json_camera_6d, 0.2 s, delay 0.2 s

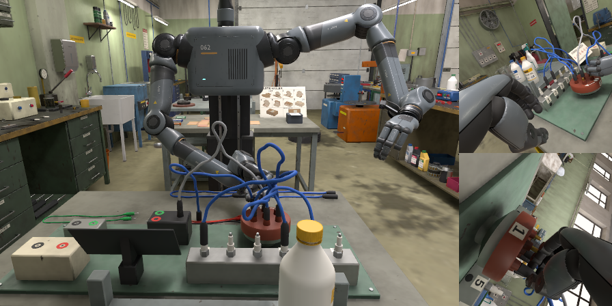R 65 123 824, -37 36 -86, 92 5 -38, 5, tips 16 36 123, 25 60 125, 6 56 125, -14 43 56. L 432 2 868, -38 92 12, 51 10 85, 24, tips 17 -26 123, 25 -67 125, 6 -67 125, -13 -40 67. Base. Camera 473, -1 -96 -28
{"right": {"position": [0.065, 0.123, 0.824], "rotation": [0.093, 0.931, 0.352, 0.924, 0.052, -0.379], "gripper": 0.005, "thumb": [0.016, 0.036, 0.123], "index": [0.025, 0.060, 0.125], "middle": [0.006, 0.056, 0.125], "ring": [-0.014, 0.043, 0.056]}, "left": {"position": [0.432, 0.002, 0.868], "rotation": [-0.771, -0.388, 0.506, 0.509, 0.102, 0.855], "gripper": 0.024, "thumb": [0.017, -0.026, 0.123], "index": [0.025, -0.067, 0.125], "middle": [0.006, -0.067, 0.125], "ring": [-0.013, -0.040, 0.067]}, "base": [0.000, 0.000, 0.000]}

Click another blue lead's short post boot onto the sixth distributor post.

{"right": {"position": [0.065, 0.120, 0.823], "rotation": [0.088, 0.934, 0.345, 0.924, 0.053, -0.379], "gripper": 0.000, "thumb": [0.022, 0.070, 0.106], "index": [0.023, 0.039, 0.117], "middle": [0.006, 0.037, 0.115], "ring": [-0.013, 0.043, 0.056]}, "left": {"position": [0.431, 0.002, 0.868], "rotation": [-0.771, -0.387, 0.506, 0.509, 0.102, 0.854], "gripper": 0.024, "thumb": [0.017, -0.026, 0.123], "index": [0.025, -0.067, 0.124], "middle": [0.006, -0.067, 0.124], "ring": [-0.013, -0.040, 0.067]}, "base": [0.000, 0.000, 0.000]}
